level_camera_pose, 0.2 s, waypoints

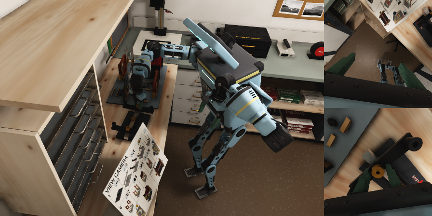R -121 1078 1182, 0 100 0, 71 0 -70, 38. L 244 822 825, -24 97 -10, -37 0 93, 110. Base. Camera 1175, 2 68 73, 100 -3 0
R470770546500600500571500430038 L561705456476597490463500593110 B500500500

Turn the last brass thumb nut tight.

R470770545500600500572500430038
